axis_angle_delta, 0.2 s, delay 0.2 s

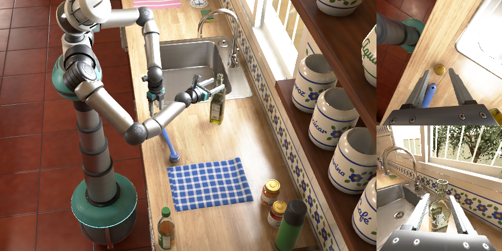R 585 -42 246, 77 60 -22, 61 -79 -1, 50. L 318 31 42, -1 -1 -100, 81 58 -1, 50. Camera 174 -1537 1599, 13 68 -72, 99 -17 2

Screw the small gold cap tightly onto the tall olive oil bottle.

right position: 1.7 1.3 -0.5; rotation: -0.82 0.13 -0.56 0.1
left position: 0.0 0.1 -2.6; rotation: -0.19 -0.89 -0.42 0.2
